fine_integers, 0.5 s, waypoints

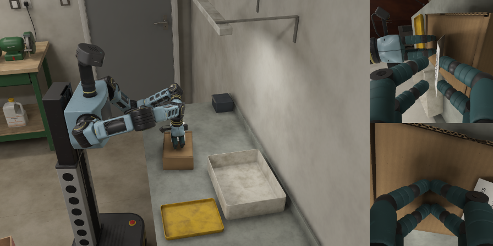R 463 -5 92, 1 0 -100, -23 97 0, 0, tips 18 -8 130, 19 5 129, -19 5 129, -19 -8 129. L 456 143 153, 3 -93 -37, 0 37 -93, 11, tips 19 16 130, 19 -11 129, -19 -11 130, -19 15 130. Base. Camera 522 -1576 1222, -1 85 -53, 100 0 -2
46294,-507,9182,-3659,31146,-67,0,1838,-846,12975,1857,544,12850,-1857,516,12872,-1857,-757,12879,45624,14317,15303,-265,25839,-17433,1110,1856,1643,13037,1857,-1087,12944,-1857,-1059,12963,-1857,1531,13026,0,0,0

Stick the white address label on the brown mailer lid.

46279,2693,9228,-3713,31216,4,0,1839,258,12465,1857,-943,12076,-1857,-1111,12051,-1857,948,12055,45887,14275,15227,-279,25858,-17444,1340,1856,1613,12998,1857,-1156,12901,-1857,-1137,12915,-1857,1508,12943,0,19,5
